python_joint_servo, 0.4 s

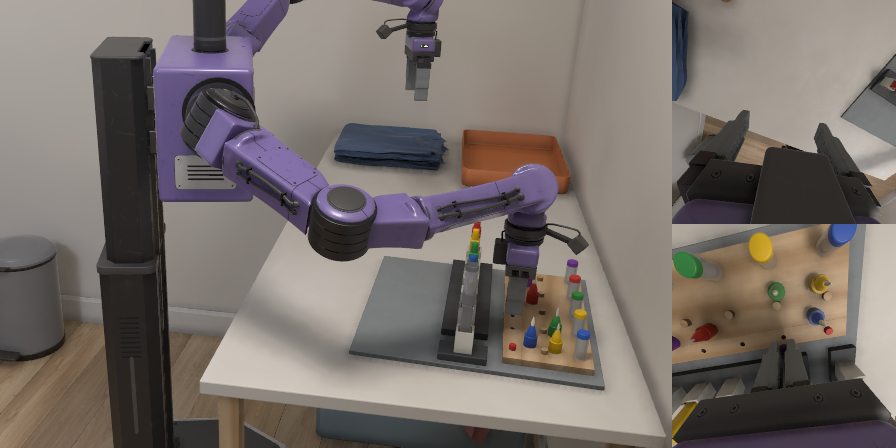R joints 61 51 121 79 33 115 3, 572 -350 867, -1 0 -100, -31 -95 0, 10. L joints 143 43 47 97 -22 -103 70, 501 241 1102, 0 0 -100, 0 -100 0, 94. Torso joints 735. Base. Camera 115 -1522 1506, 11 92 -38, 99 -11 4
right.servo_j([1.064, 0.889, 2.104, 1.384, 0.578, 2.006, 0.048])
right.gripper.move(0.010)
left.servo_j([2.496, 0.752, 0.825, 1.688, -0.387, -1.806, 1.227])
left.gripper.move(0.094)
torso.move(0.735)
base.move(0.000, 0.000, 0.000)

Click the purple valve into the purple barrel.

right.servo_j([1.158, 1.050, 2.096, 1.648, 0.619, 2.182, 0.076])
right.gripper.move(0.000)
